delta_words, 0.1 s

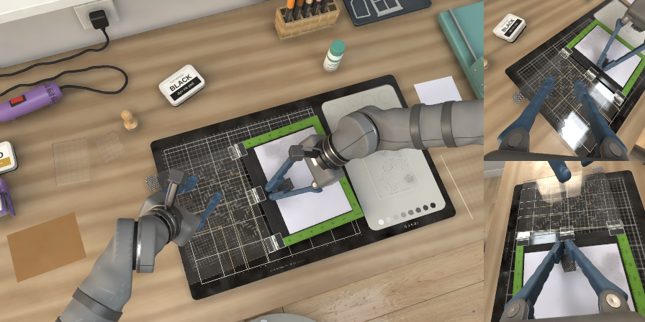R 98 980 242, -59 76 -26, -40 0 92, 4. L -56 926 224, 36 77 53, 83 0 -56, 44. Camera 1768, 3 95 30, 100 -3 0

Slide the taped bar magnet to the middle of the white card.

R right 14 away 4 tipaway 0 open 3 L right 0
